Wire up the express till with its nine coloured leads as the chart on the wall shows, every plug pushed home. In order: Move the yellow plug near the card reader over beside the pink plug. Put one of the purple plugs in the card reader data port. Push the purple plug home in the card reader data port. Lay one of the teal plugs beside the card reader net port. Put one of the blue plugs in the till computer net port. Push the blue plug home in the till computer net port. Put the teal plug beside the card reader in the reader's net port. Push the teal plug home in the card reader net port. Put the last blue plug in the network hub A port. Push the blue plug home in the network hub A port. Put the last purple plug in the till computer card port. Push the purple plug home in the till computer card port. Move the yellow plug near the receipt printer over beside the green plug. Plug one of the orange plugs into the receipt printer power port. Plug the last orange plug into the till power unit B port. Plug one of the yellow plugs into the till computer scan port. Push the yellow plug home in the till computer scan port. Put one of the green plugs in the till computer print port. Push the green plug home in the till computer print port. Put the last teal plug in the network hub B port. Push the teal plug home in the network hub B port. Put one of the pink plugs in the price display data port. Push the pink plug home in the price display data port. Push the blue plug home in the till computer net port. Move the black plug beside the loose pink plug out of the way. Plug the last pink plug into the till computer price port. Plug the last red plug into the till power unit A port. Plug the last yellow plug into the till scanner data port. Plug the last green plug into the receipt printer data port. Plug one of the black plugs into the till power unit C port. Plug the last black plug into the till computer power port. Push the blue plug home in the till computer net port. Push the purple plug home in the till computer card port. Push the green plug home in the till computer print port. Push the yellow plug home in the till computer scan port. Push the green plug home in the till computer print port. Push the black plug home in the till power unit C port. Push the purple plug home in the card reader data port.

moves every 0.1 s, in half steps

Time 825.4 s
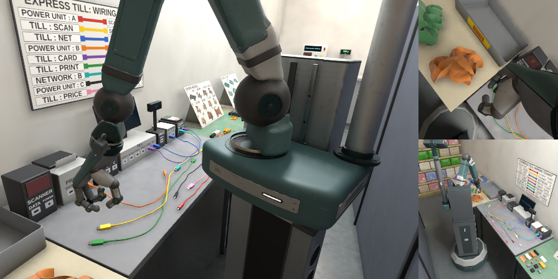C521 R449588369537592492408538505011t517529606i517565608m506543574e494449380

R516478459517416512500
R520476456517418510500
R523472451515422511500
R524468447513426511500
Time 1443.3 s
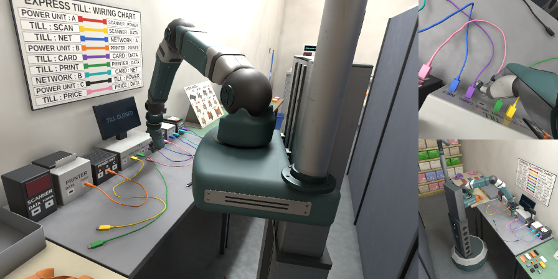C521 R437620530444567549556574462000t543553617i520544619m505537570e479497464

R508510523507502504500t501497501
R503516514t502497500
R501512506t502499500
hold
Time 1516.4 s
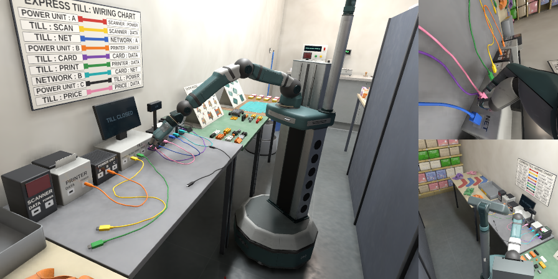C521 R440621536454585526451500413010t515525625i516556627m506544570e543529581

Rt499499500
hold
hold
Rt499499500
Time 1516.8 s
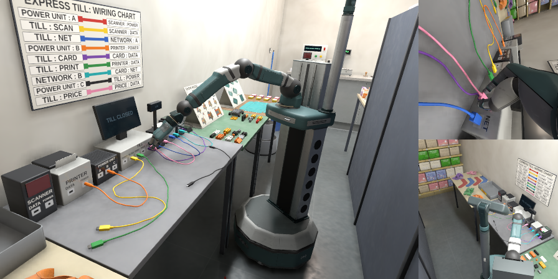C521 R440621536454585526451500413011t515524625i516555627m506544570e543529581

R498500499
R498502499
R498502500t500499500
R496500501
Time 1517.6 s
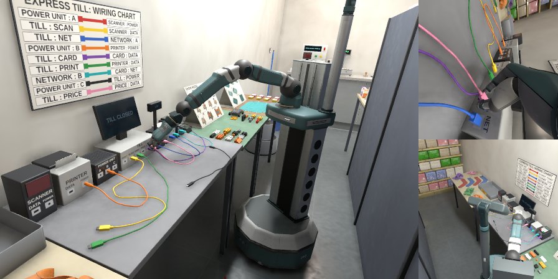C521 R439622536454585526451500413012t514522625i516555626m506544570e543530581

Rt500499500
hold
hold
hold
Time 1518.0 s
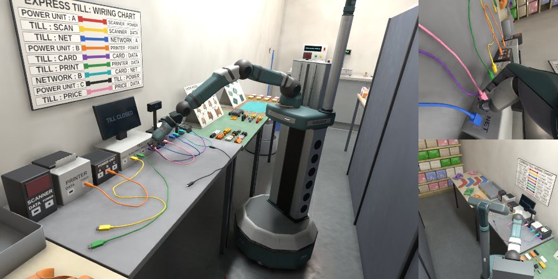C521 R439622536454585526451500413013t514521625i516555626m506544570e543530581

hold
hold
hold
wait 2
Rt501511499i501496499m500500504
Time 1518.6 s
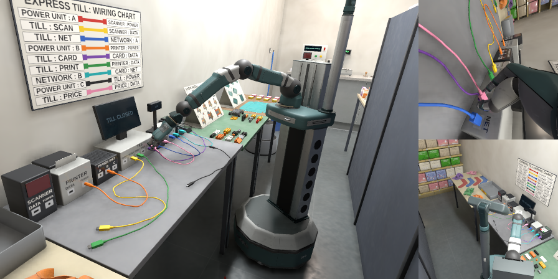C521 R439622536454585526451500413013t514521625i516555626m506544570e543530581

hold
Rt501508499
Rt501506498i501492497
Rt502510498i502487496m500500498
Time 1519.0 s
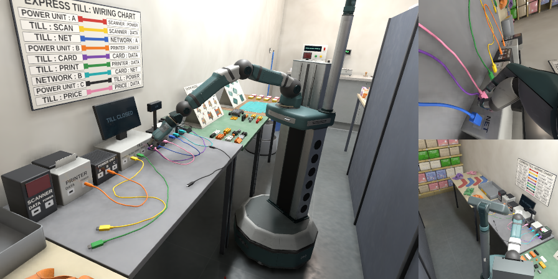C521 R439622536454585526451500413009t514526625i517554626m506544574e543530581

Rt502513497i502485495m500500497
Rt502515497i502488496
R500500502502500500500m500500497
Rm500500497
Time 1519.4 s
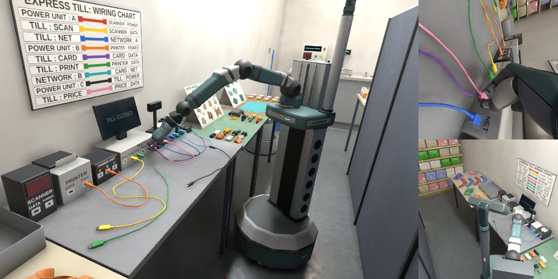C521 R439622536454585526451500413008t514525625i517551626m506544571e543530581

R500500500500500500500
Rm500500497
hold
Rt503515496m500500497
hold
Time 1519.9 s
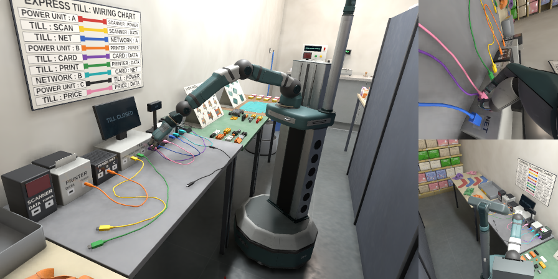C521 R439622536454585526451501413008t513525625i517551626m506544567e543530581

Rm500500497
R502494500
R506490499
R509486494500498502500t504515497m500501498
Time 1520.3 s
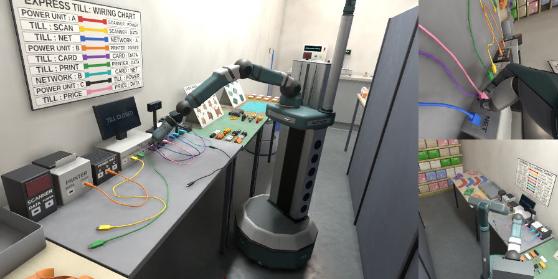C521 R440621535454585526451501413008t514525625i517551626m506544564e543529581

R507488488
R501496479499496504500
R493502471500494508500
R490504468500492510500
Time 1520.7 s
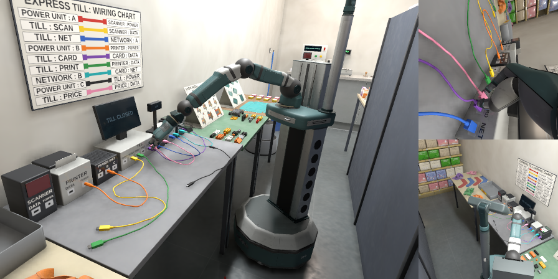C521 R440619531450583525454499411009t515525625i517551626m506545562e544529580

R490504468501492512500
R489510472500492510500
R491516480501494506500
R493518489501498504500
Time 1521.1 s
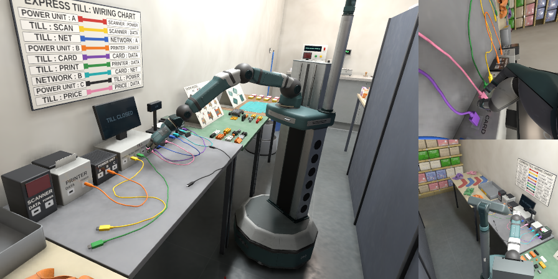C521 R437621526444580523459497409009t515525625i517551626m506545562e543535578

R495520497
R496520501
R495518503
R497510503
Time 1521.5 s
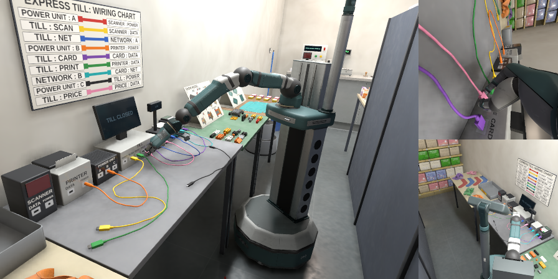C521 R436625525443579522459497409009t515525625i517551626m506545562e543539577

hold
R500500500
hold
hold
R496498499
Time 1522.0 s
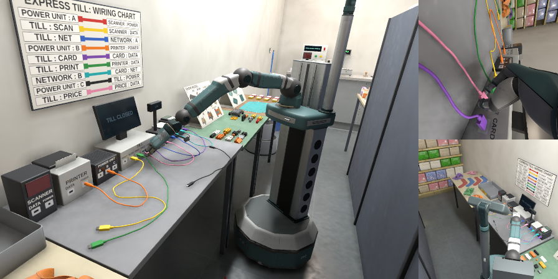C521 R436626525443579522459497409009t515525625i517551626m506545562e542540577

R493498498
R494498500
R494500501
R495500503
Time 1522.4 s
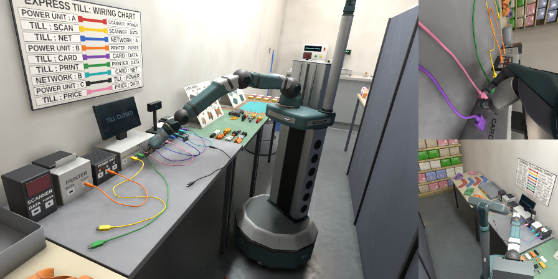C521 R434626525443579523459497409009t515525625i517551626m506545562e542541577

hold
R496500501
R496500501500500502500
hold
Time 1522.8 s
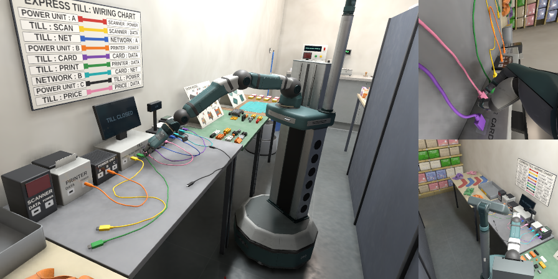C521 R434626525443579523459497409009t515525625i517551626m506545562e542542577

hold
hold
hold
R498498500
R499496502
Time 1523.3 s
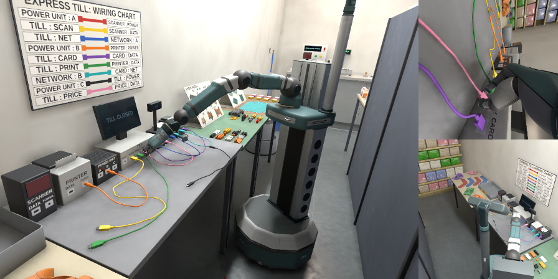C521 R433626526442579523459497409009t515525625i517551626m506545562e542542578

R500496502
R500494502
hold
R499496502
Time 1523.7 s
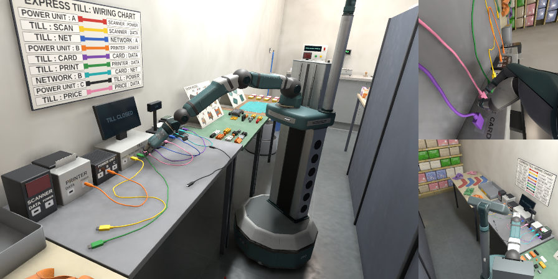C521 R434625526443579523459497409009t516525625i517551626m506545562e542541578

R499496502
R499494502
hold
hold
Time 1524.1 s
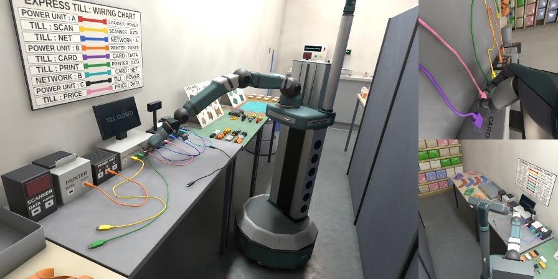C521 R434624526443579523459497409009t516525625i517551626m506545562e542541578

hold
R499496502
hold
R500494502
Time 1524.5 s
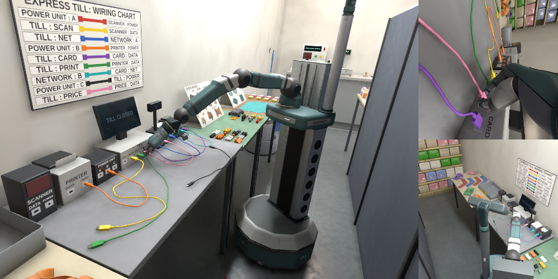C521 R434624526443579523459497409009t516525625i517551626m506545562e542540578

hold
R499494504
R499496504
hold
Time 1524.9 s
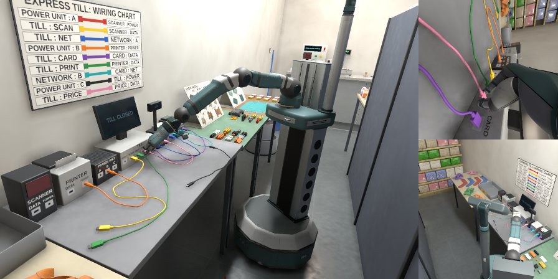C521 R434623526443579523459497409009t516525625i517551626m506545562e542539578

hold
Rt501518495i502487495m500500501
Rt502527491i503478490
Rt503533488i505472486
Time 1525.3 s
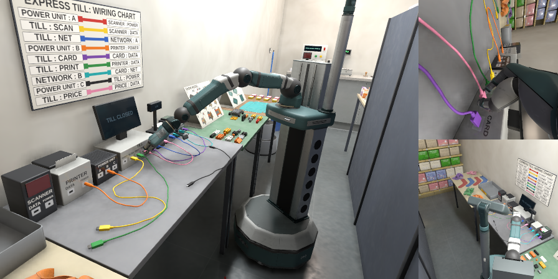C521 R434623526443579523459497409008t515526625i518552626m506545563e542539578

Ri504471485
Ri505470485
hold
hold
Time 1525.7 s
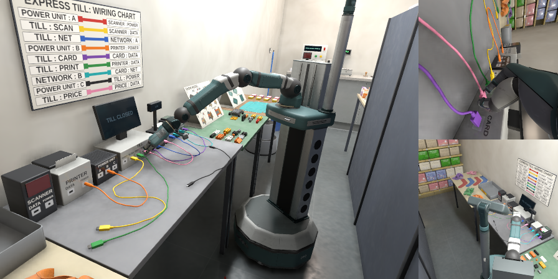C521 R434623526443579523459497409007t515526625i517551626m506545563e542539578

hold
R497498503
R495498503
R493500504
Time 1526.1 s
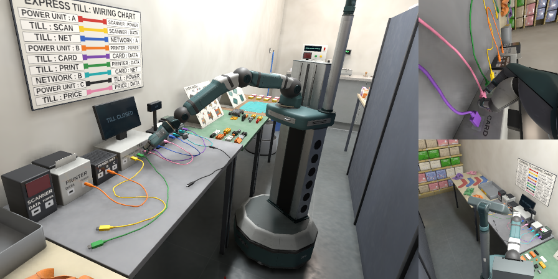C521 R434623526443579523459497409007t515526625i517551625m506545563e542540578

R493500506
R493498506
hold
hold
R493498504
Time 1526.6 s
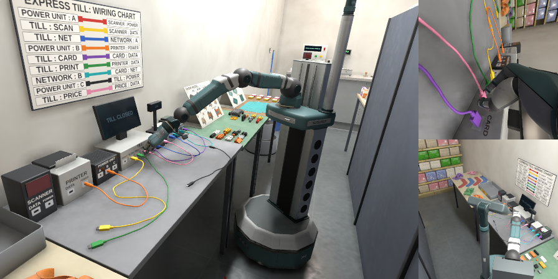C521 R434623526443579523459497409007t515526625i517551625m506545563e542540578

R491498506
hold
R491500506
R489500507
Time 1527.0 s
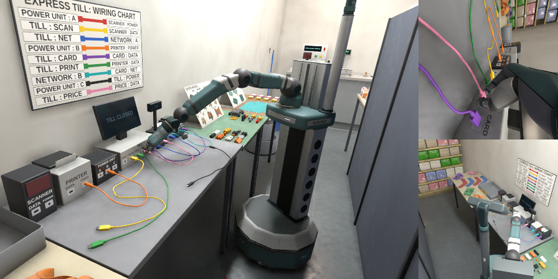C521 R433623526443579523459497409007t516526625i517551626m506545563e542540578

R489498507500500500500
hold
R493500506
hold
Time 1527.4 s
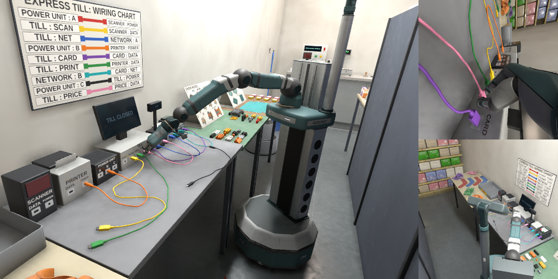C521 R433623527443579523459497409007t517526625i517551626m506545563e542541578

Rt500532488m500500499
Rt501537485i507467481
Rt502544479i509461474
R495500505t502545478i509460473
Ri509459472
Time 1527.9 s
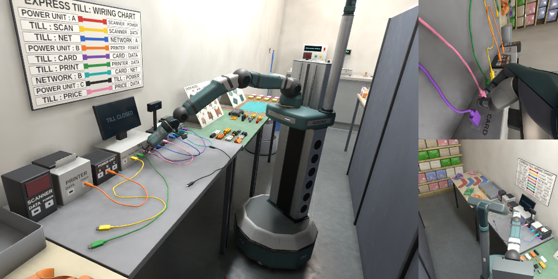C521 R433623527443579523459497409007t516527625i517551626m506545562e542541578

hold
hold
R491500504500500502500
hold
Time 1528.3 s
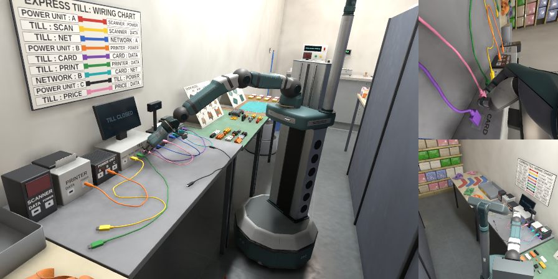C521 R433623527443579523459497409006t516527624i517552626m506545562e542541578

R489498507
R487498507
hold
R487500507
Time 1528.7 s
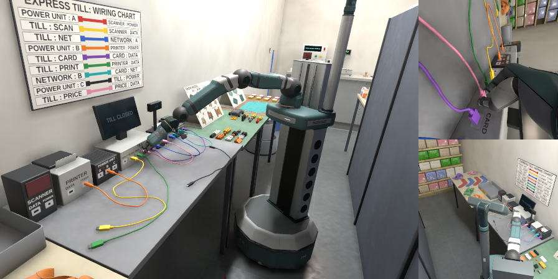C521 R432623527443578524459497409006t516527624i517552626m506545562e542541578

R489500505
hold
R489500505
hold
hold
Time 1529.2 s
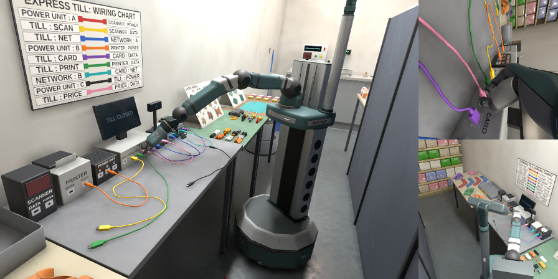C521 R432623527443578524459497409006t516527624i517551626m506545562e541542578

R487500505
R485500508500500502500
Rt505544479
R487500505
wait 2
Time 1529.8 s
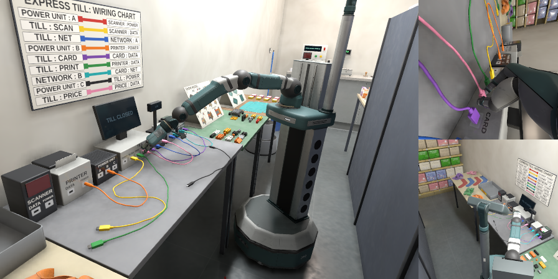C521 R431623527443578524459498409007t517527625i517551626m506545562e541543578

R493500504
R496500501
R498500500
R500500500500500500500
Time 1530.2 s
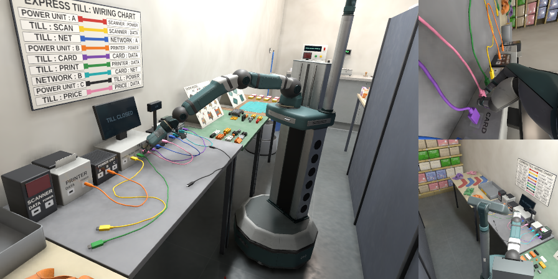C521 R432623527442578524459497409007t517527625i517552626m506545562e541542578

R500500500
hold
R500500498
hold
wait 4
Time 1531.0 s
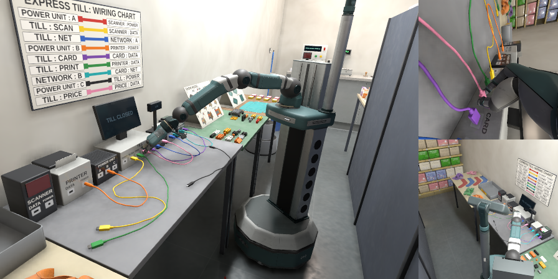C521 R432623527443578524459497409007t516527625i517551626m506545562e542542578

Rt497502498i502491496
R498500500t494483499i503510502
Rt493479499i504510502
Rt494480499i504510501
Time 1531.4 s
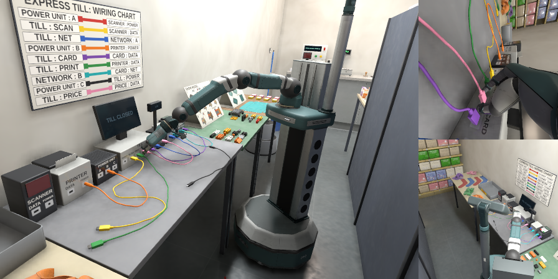C521 R431623527443578524459497409024t511513624i520559627m506545562e542542578

Rt499496500i502504500
Rt502507500i499499499
Rt504515501i497497500
Rt505518500i496496499
